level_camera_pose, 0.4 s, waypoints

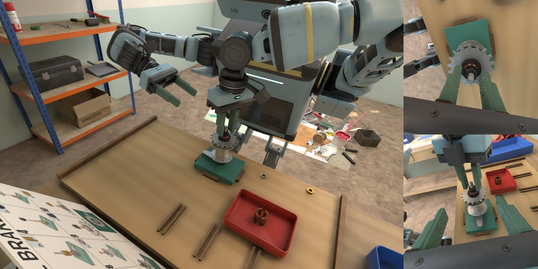R -31 276 562, 81 34 -48, -51 -1 -86, 74. L 87 330 489, 1 100 1, -85 1 -52, 28. Base. Camera 495, 4 59 81, 100 -6 0
R492569390581534452449499414074 L522583372501600501415501448028 B500500500

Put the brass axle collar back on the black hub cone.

R492569390581535452449500414074 L522583372501600501415501448003
